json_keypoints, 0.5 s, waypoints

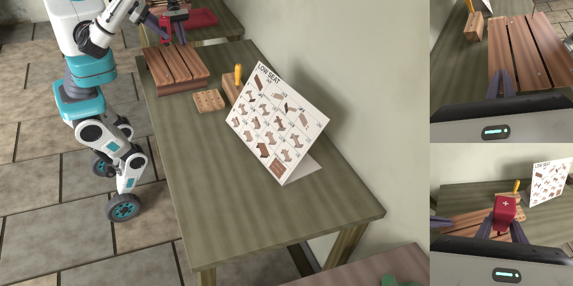R 377 -113 287, 66 -39 -64, -51 -86 0, 42. L 521 80 118, -6 -71 -70, -100 9 0, 9. Base. Camera -66 -1476 998, 32 64 -70, 90 -44 0
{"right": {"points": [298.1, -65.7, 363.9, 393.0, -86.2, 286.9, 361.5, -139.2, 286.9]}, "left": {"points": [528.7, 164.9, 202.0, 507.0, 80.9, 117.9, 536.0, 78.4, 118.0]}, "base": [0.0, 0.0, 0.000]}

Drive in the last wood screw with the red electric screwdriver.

{"right": {"points": [297.4, -85.5, 363.8, 372.0, -144.4, 286.7, 334.0, -173.1, 286.6]}, "left": {"points": [528.6, 164.2, 194.3, 506.5, 81.3, 109.1, 535.9, 78.8, 109.1]}, "base": [0.1, 0.0, 0.000]}
